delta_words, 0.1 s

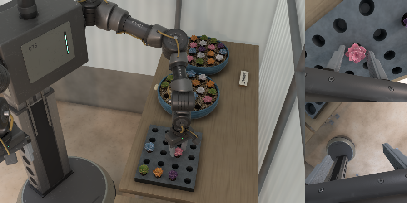R -352 805 588, 0 100 0, -64 0 -77, 110. L 127 1234 1009, 0 100 0, -84 0 -55, 48. Base. Camera 1289, 1 69 73, 100 -2 0

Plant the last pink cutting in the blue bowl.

R right 0 L down 3 tipaway 0 close 3 B500500500
